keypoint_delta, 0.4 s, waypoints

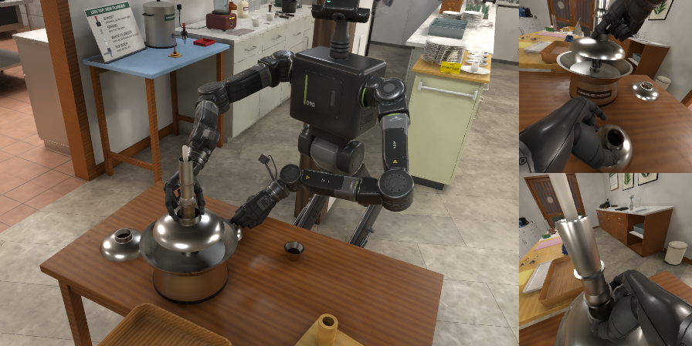R -155 637 880, 32 71 -63, -89 0 -46, 35, tips 15 12 124, 15 79 125, 7 45 62, -10 43 56, -22 42 51. L -45 785 1071, -65 71 27, 38 0 92, 38, tips 15 -11 124, 15 -83 126, 6 -44 74, -10 -40 66, -21 -39 59. Base. Camera 856, 2 50 86, 100 -5 0

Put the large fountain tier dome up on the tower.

R499505501488500492514500506t502522497i502479496m500500500r500500500l500500500 L500500500498500496502500504t500500501i500500500m500500499r500499499l500500500 B500500500
